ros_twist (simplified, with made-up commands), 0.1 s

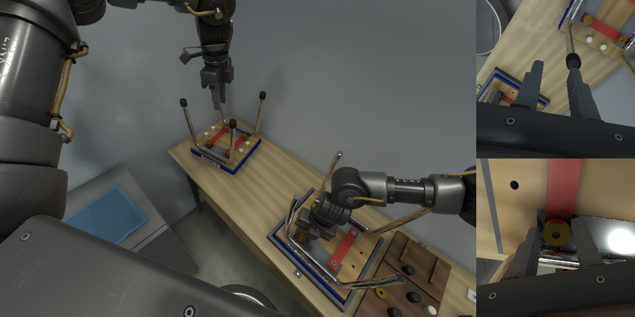R 416 -121 72, -2 9 -100, -15 -99 -9, 36. L 601 250 410, 0 -1 -100, 100 -2 0, 29. Base. Camera 124 25 752, 61 21 -76, 32 -95 0

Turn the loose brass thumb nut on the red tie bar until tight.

right_twist: {linear: {x: -0.003, y: 0.001, z: 0.002}, angular: {x: -0.01, y: 0.00, z: 0.03}}
right_gripper: {position: 0.020}
left_twist: {linear: {x: 0.000, y: 0.000, z: 0.000}, angular: {x: 0.00, y: 0.00, z: 0.00}}
left_gripper: {position: 0.029}
cmd_vel: {linear: {x: 0.000, y: 0.000}, angular: {z: 0.00}}
